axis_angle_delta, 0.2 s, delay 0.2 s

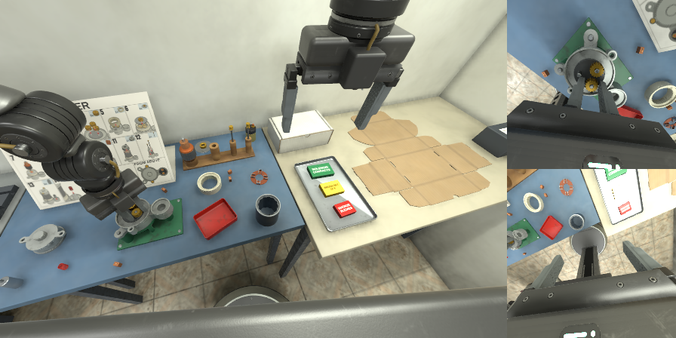R 364 -131 376, 0 0 -100, 0 -100 0, 110. L 373 296 95, 1 1 -100, 72 -69 0, 26. Base. Camera 126 -4 562, 62 -4 -78, -6 -100 0

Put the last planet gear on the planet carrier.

left position: 0.1 0.1 1.6
base: 0.0 0.0 0.0
